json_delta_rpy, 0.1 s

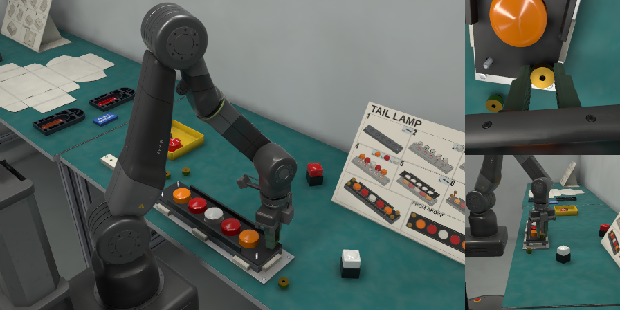R 368 -187 56, 0 0 -100, 97 25 0, 24. Base. Camera -335 -735 902, 60 58 -55, 69 -73 -2

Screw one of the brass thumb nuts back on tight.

{"arm": {"rotation": {"roll": 0.0, "pitch": 0.0, "yaw": -12.1}, "grip": 0.00}}
